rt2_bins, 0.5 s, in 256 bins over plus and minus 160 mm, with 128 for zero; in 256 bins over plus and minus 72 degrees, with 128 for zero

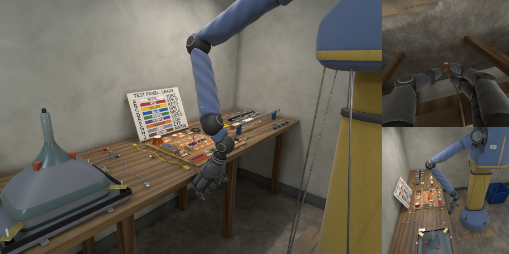R 324 -511 640, 11 -34 -94, 98 -13 16, 20, tips 0 -21 176, 15 21 178, -15 21 178. Base. Camera 960 195 1232, -59 -75 -29, -78 62 0

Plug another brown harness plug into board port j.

0 128 128 128 128 128 128 245 128 132 128 128 124 128 128 123 128 128 128 128
